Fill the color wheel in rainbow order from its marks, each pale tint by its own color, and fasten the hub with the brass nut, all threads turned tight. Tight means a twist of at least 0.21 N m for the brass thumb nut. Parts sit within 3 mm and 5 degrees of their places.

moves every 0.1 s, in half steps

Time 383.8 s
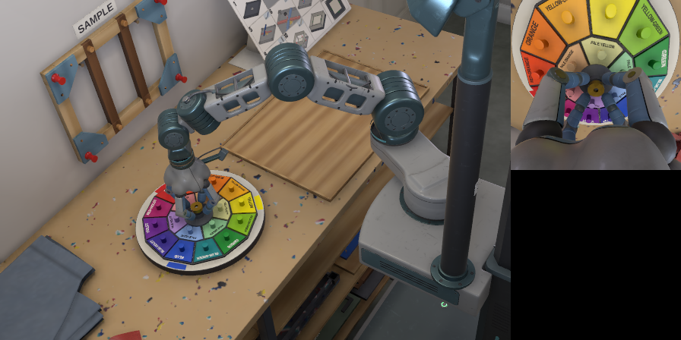C546 R419834538500600500471500404038t500472658i528500658m500528657r472500657e486743546

R500500500500386500500
R500500500500386500500e504508501
R500500500500386500500
R502500501500386500500
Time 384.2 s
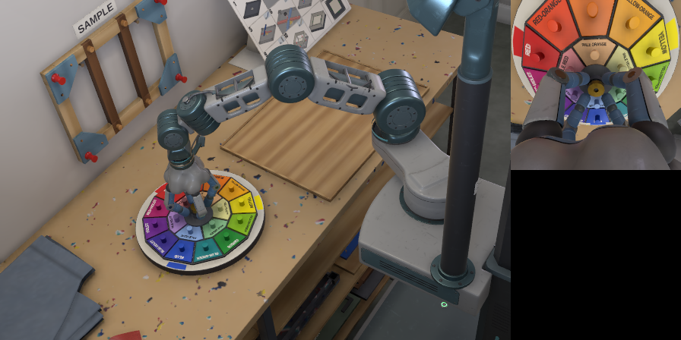C546 R419834538501600500551500414038t500472658i528500658m500528657r472500657e486745547

R500500500499388502500
R500500500499398502500
R500498500500416500500
R500498500500452500500
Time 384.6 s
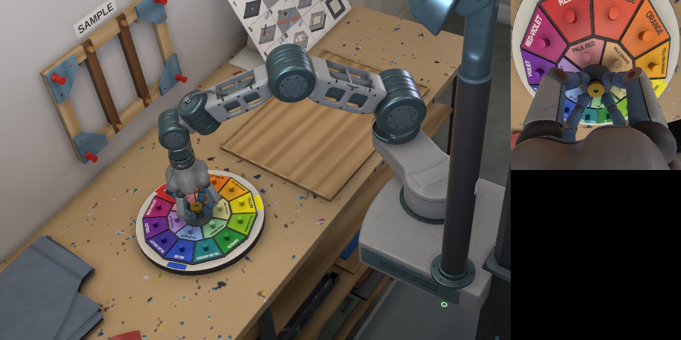C546 R419834538500600500596500471038t500472658i528500658m500528657r472500657e487744546

R500500500500482500500
Re506506502
hold
R500500500500502500500
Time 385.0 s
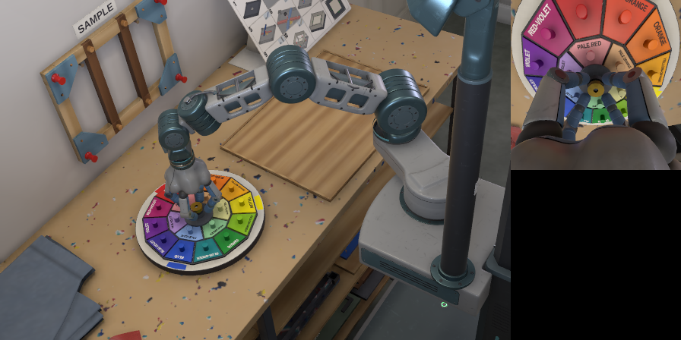C546 R419834538500600500598500479038t500472658i528500658m500528657r472500657e487745547

hold
hold
Rt500506500i495500500m500495500r504500501
hold
